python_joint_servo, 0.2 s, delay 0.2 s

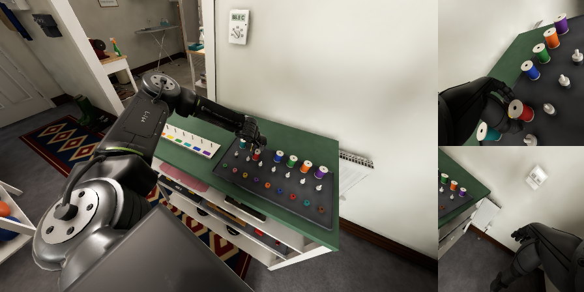R joints -65 76 93 125 87 -81 21, 375 -427 283, 0 0 -100, 100 0 0, 81, tips 13 -10 103, 18 89 104, 3 90 105, -11 90 102, -24 88 86. L joints 99 44 -124 98 55 -38 66, 587 190 58, 0 0 -100, -98 20 0, 46, tips 13 -10 105, 20 -69 105, 5 -69 105, -8 -34 56, -17 -33 50. Torso joints 739. Base. Head 38 46. Camera 116 49 561, 55 43 -72, 61 -79 0
right.servo_j([-1.138, 1.318, 1.623, 2.183, 1.526, -1.414, 0.365])
right.gripper.move(0.081)
right.move_thumb(0.013, -0.010, 0.103)
right.move_index(0.018, 0.089, 0.104)
right.move_middle(0.003, 0.090, 0.105)
right.move_ring(-0.011, 0.090, 0.102)
right.move_little(-0.024, 0.088, 0.086)
left.servo_j([1.734, 0.761, -2.169, 1.705, 0.958, -0.664, 1.144])
left.gripper.move(0.046)
left.move_thumb(0.013, -0.010, 0.105)
left.move_index(0.020, -0.069, 0.105)
left.move_middle(0.005, -0.069, 0.105)
left.move_ring(-0.008, -0.034, 0.056)
left.move_little(-0.017, -0.033, 0.050)
torso.move(0.739)
base.move(0.000, 0.000, 0.000)
head.move(0.660, 0.800)

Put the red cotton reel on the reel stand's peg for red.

left.servo_j([1.698, 0.753, -2.163, 1.688, 0.920, -0.652, 1.165])
left.move_thumb(0.013, -0.011, 0.105)
left.move_little(-0.018, -0.033, 0.050)
head.move(0.658, 0.800)
